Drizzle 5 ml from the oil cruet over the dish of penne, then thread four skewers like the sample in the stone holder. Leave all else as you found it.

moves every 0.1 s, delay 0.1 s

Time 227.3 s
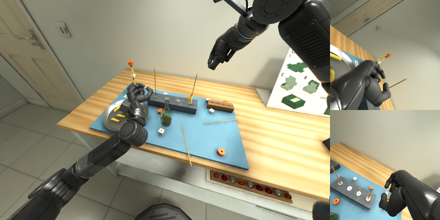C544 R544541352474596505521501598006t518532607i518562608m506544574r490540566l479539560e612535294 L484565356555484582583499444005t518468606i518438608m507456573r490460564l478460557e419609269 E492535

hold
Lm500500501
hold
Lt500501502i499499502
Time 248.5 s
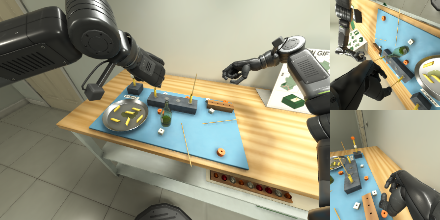C544 R580567372453584473449499586006t518532607i518562608m506544574r490540566l479539560e616553292 L489550338481563576407464507015t515474625i515432625m506457574r490460566l478461559e406527281 E492535

L501501492505510511500
L501502491507512514500
L500502491507512514500e503493499
L500502492506512514500e504490498
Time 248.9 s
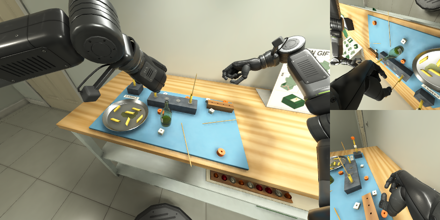C544 R580567372453584473449499586006t518532607i518562608m506544574r490540566l479539560e616553292 L490550336483554582415449515015t515474625i515432625m506457574r490460566l478461559e406525282 E492535

L500502492505513514500e503493499
L500504492505513515500
L500502492505512514500
L500504492505512514500
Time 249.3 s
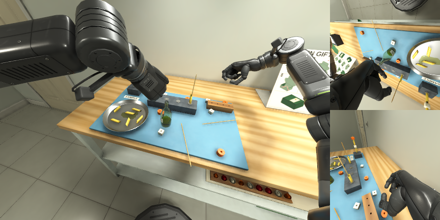C544 R580568372453584473449499586006t518532607i518562608m506544574r490540566l479539560e616554292 L490552334488544589432431525015t515474625i515432625m506457574r490460566l478461559e408523281 E492535

L500504493505512514500
L500504493505513515500
L500504493505512514500
L500504492505512514500
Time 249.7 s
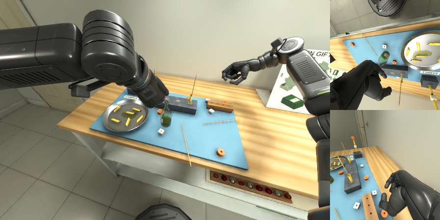C544 R580568372453584473449499586006t518532607i518562608m506544574r490540566l479539560e616554292 L491554332496536593453417530015t515474625i515432625m506457574r490460566l478461559e409521281 E492535

L499503493505512514500
L499503493505513515500
L499504493504513515500
L500504493504512514500
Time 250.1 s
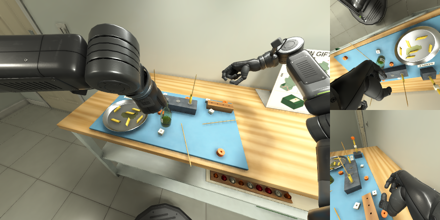C544 R580568372453584473449499586006t518532607i518562608m506544574r490540566l479539560e616554292 L492555329507530595477408530015t515474625i515432625m506457574r490460566l478461559e410519281 E492535

L500504493505512514500
L500504493505512514500
L499504493504512515500e505492498
L499505493504512515500
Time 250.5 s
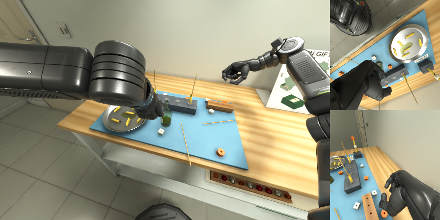C544 R580568372453584473449499586006t518532607i518562608m506544574r490540566l479539560e616554292 L492557327518526595502404526015t515474625i515432625m506457574r490460566l478461559e412518281 E492535

L500505493504512514500
L500506493503512515500
L500507493502512515500
L500508493502512515500
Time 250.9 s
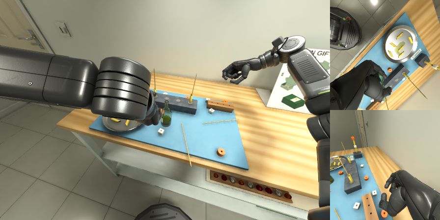C544 R580567372453584473449499586006t518532607i518562608m506544574r490540566l479539560e616553292 L493560324529527592527406519015t515474625i515432625m506457574r490460566l478461559e414514280 E492535

L500509493503511516500
L500509493502511516500
L500510493501511516500
L500510493501511516500
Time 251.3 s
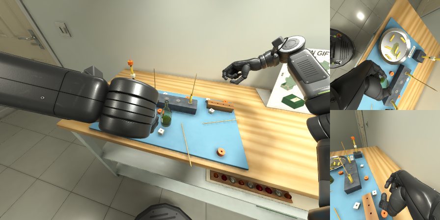C544 R580567372453584473449499586006t518532607i518562608m506544574r490540566l479539560e616553292 L494564321537532587551414510015t515474625i515432625m506457574r490460566l478461559e417513281 E492535

L500510494501511516500
L500510494501511516500
L500510494501510516500
L501510493501510516500e516492501
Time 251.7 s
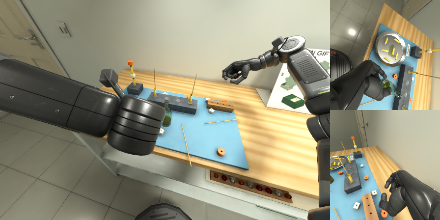C544 R580567372453584473449499586006t518532607i518562608m506544574r490540566l479539560e616553292 L494569319542541581570429499015t515474625i515432625m506457574r490460566l478461559e421511282 E492535

L501510494501510517500
L501510494501511517500
L501510494500511516500
L500511494500510516500
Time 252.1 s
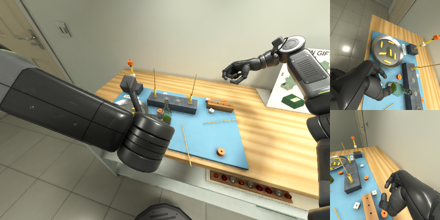C544 R580567372453584473449499586006t518532607i518562608m506544574r490540566l479539560e616553292 L495574316543550575584448486015t515474625i515432625m506457574r490460566l478461559e427508282 E492535

L500511494501510516500
L501510494501511516500
L502510494501511517500
L502511493501510517500
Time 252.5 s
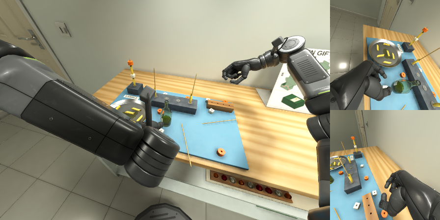C544 R580567372453584473449499586006t518532607i518562608m506544574r490540566l479539560e616553292 L496579314541560568591469472015t515474625i515432625m506457574r490460566l478461559e434507283 E492535

L501511493501510516500
L501510493500510515500
L501510494500509515500
L501508495501508512500
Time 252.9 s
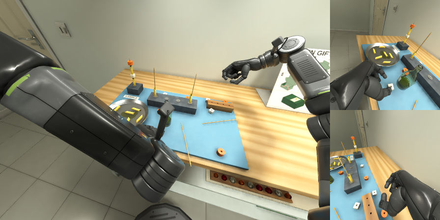C544 R580567372453584473449499586006t518532607i518562608m506544574r490540566l479539560e616553292 L496584311536569563591490459015t515474625i515432625m506457574r490460566l478461559e442506284 E492535

L501506496501506508500e510506504
L500503497500503504500e503508505
hold
hold
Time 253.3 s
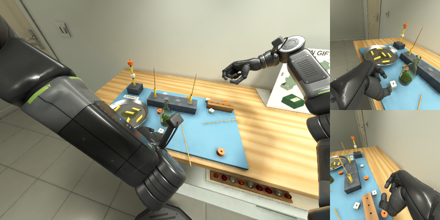C544 R580567372453584473449499586006t518532607i518562608m506544574r490540566l479539560e615553292 L497587310533572561588500452015t515474625i515432625m506457574r490460566l478461559e446507285 E492535

hold
L503506506500502500500e499512507
L506513513500503500500e496524514
L506517515500502499500e495531517
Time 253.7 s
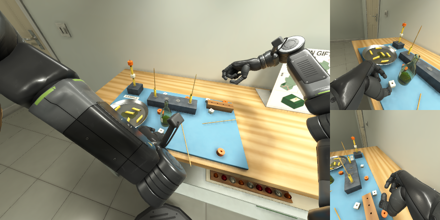C544 R580567372453584473449499586006t518532607i518562608m506544574r490540566l479539560e615553292 L498589312534572560587500451015t515474625i515432625m506457574r490460566l478461559e446509286 E492535

L505514512501501499500e498529514
L503508506e499520509
hold
L500499499
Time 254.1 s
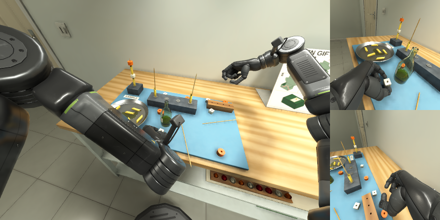C544 R580567372453584473449499586006t518532607i518562608m506544574r490540566l479539560e616553292 L500594317535572560586500450015t515474625i515432625m506457574r490460566l478461559e444520292 E492535

hold
hold
Lt501494500i500504500
hold
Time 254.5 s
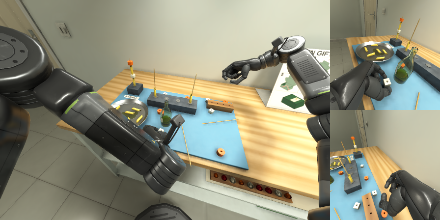C544 R580567372453584473449499586006t518532607i518562608m506544574r490540566l479539560e616553292 L500594317535572560586500450015t515474625i515432625m506457574r490460566l478461559e444520292 E492535

Lt500494500
Lt500495500i500504500
Lt500495500i500504500
Lt500497499i500503499m500500499r500500499
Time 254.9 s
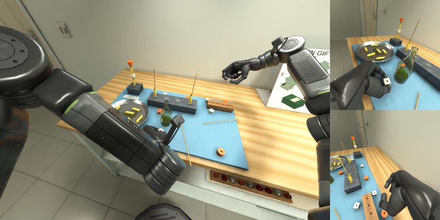C544 R580567372453584473449499586006t518532607i518562608m506544574r490540566l479539560e616553292 L500594317535572560586500450007t515468625i515436626m506457574r490460566l478461559e444520292 E492535

L499495499m500500497r500499498l501500498
L499490499r500500497
L499484499m500500497r500500497l501499498
L499482499
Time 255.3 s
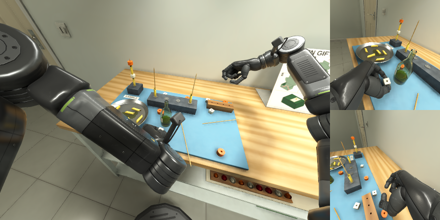C544 R580567372453584473449499586006t518532607i518562608m506544574r490540566l479539560e616553292 L500592317535572560586500450007t515468625i515436625m507456572r490460564l479461557e443519291 E492535

L499484499
hold
L500497499
hold
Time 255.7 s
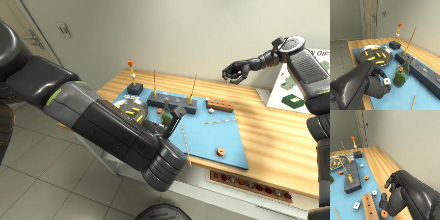C544 R580567372453584473449499586006t518532607i518562608m506544574r490540566l479539560e616553292 L500587317535572560586500450007t515468624i515436625m507456570r490460562l479460557e441515290 E492535

hold
L498494499500498496500
L497488498500495492500
L496481498501492488500
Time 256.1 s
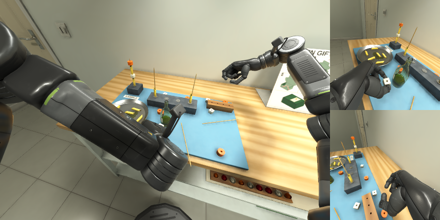C544 R580567372453584473449499586006t518532607i518562608m506544574r490540566l479539560e615553292 L500586317537570561587497451007t515468624i515436625m507456570r490460562l479460557e441515289 E492535

L497477498501491486500
L497476498500490484500
L497476498500490483500
L497476499501490483500
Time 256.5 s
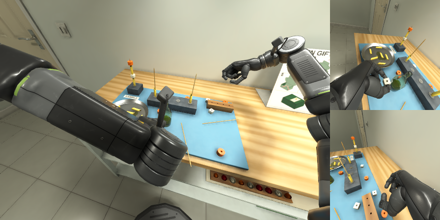C544 R580567372453584473449499586006t518532607i518562608m506544574r490540566l479539560e616553292 L499576316542562567591478464007t515468624i515436625m507456570r490460562l479460557e435514288 E492535

L497477498501489483500
L497477498501489483500
L497477498501490483500
L497477498501490483500
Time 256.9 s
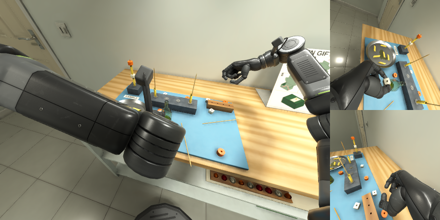C544 R580567372453584473449499586006t518532607i518562608m506544574r490540566l479539560e616553292 L498567316545550574587456477007t515468624i515436625m507456570r490460562l479460557e429513286 E492535

L497477498501490483500
L498477498501489483500
L498477498501489483500
L498477498501490483500
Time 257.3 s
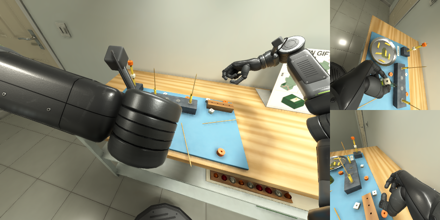C544 R580567372453584473449499586006t518532607i518562608m506544574r490540566l479539560e616553292 L498557316543538582576436489007t515468624i515436625m507456570r490460562l479460557e424513284 E492535

L497477498501490483500
L498477498501490483500
L498476498500489483500
L498476498500489483500
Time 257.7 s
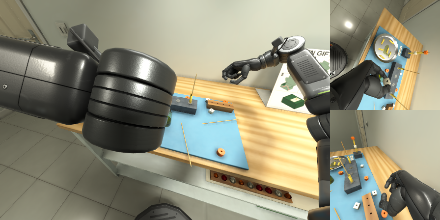C544 R580567372453584473449499586006t518532607i518562608m506544574r490540566l479539560e616553292 L497547316539527588559420498007t515468624i515436625m507456570r490460562l479460557e421512283 E492535

L498477498501490483500
L499479498501490484500
L499479498501489483500
L499481498501488484500
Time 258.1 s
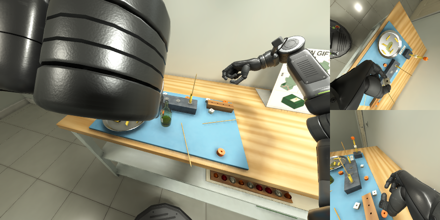C544 R580567372453584473449499586006t518532607i518562608m506544574r490540566l479539560e616553292 L496538316530518594538408506007t515468624i515436625m507456570r490460562l479460557e420511281 E492535

L499483498501488484500
L499486498500488484500
L500488498500489484500
L500489499500488484500
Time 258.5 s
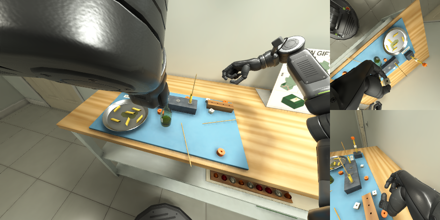C544 R580567372453584473449499586006t518532607i518562608m506544574r490540566l479539560e616553292 L496531316516512598514401510007t515468624i515436625m507456570r490460562l479460557e420510281 E492535

L500490499501488484500
L500490499501488484500
L500491498500488484500
L500491498500488485500e505496499
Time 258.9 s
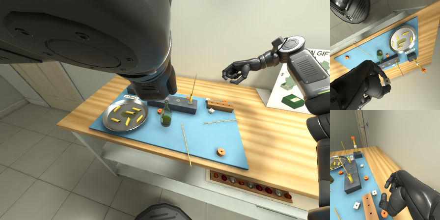C544 R580567372453584473449499586006t518532607i518562608m506544574r490540566l479539560e616553292 L495527316501509600489401509007t515468624i515436625m507456570r490460562l479460557e421509281 E492535

L500491499500488485500e504495498
L500490499500488484500
L500490499500488484500
L500491499500488485500
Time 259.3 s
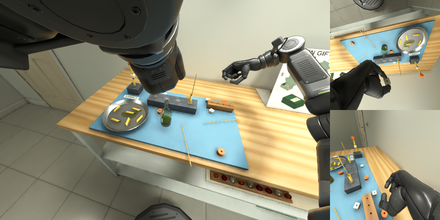C544 R580567372453584473449499586006t518532607i518562608m506544574r490540566l479539560e616553292 L495524316486511598466406506007t515468624i515436625m507456570r490460562l479460557e423508280 E492535

L500490499500488484500
L500490499500488484500
L499490499500488484500
L499490499500488485500
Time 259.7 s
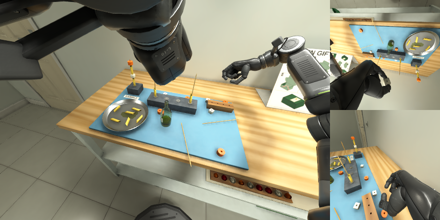C544 R580567372453584473449499586006t518532607i518562608m506544574r490540566l479539560e616553292 L495520316472516594445417498007t515468624i515436625m507456570r490460562l479460557e424507280 E492535

L500489499501488485500
L500489500501487485500e503493496
L500490500500487484500e501487490
L500490501499488484500e501488491
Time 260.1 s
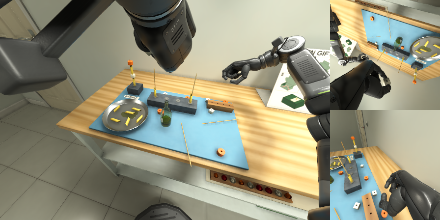C544 R580567372453584473449499586006t518532607i518562608m506544574r490540566l479539560e616553292 L495516316459524588429431486007t515468624i515436625m507456570r490460562l479460557e425505279 E492535

L500491501500489485500
L500494501500493491500
hold
L499499499
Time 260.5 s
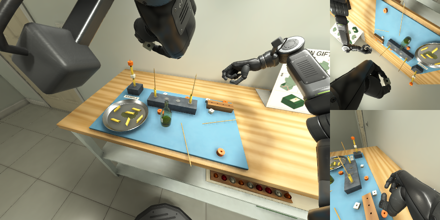C544 R580567372453584473449499586006t518532607i518562608m506544574r490540566l479539560e616553292 L495514317453532582421443476007t515468624i515436625m507456570r490460562l479460557e426502277 E492535

hold
hold
hold
L500497501500495493500e502497498
